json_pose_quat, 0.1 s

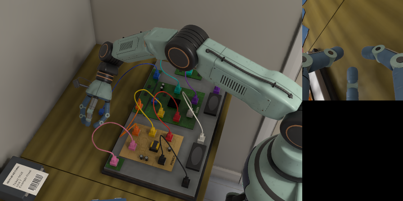R 639 4 873, 7 79 -61, 17 -61 -77, 31, tips 0 -23 146, 20 12 147, -21 12 147. Base. Camera 192 674 1907, 20 -61 -76, -95 -32 0
{"arm": {"position": [0.639, 0.004, 0.873], "rotation": [0.435, -0.896, -0.060, -0.066], "gripper": 0.031, "thumb": [0.000, -0.023, 0.146], "index": [0.020, 0.012, 0.147], "middle": [-0.021, 0.012, 0.147]}, "base": [0.000, 0.000, 0.000]}

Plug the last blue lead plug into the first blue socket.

{"arm": {"position": [0.639, 0.003, 0.873], "rotation": [0.436, -0.895, -0.060, -0.066], "middle": [-0.020, 0.011, 0.147]}, "base": [0.000, -0.024, -0.002]}
